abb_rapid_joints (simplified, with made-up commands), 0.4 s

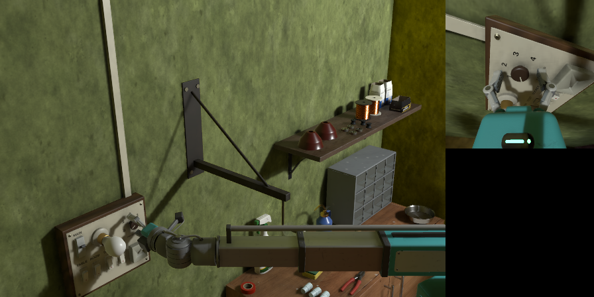R joints -78 185 185 -93 -41 -18, 379 949 1174, 80 60 3, 22 -25 -94, 56. Torso joints 668. Camera -939 875 1915, 92 -13 -37, -16 -99 -3
MoveAbsJ [-78.3,184.8,184.9,-92.5,-41.5,-17.9], v10, fine, tool0;
g_MoveTo 55.8;
Set_torso [668.1];

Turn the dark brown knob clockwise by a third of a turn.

MoveAbsJ [-78.3,184.7,184.7,-92.6,-41.5,-17.8], v10, fine, tool0;
g_MoveTo 17.8;
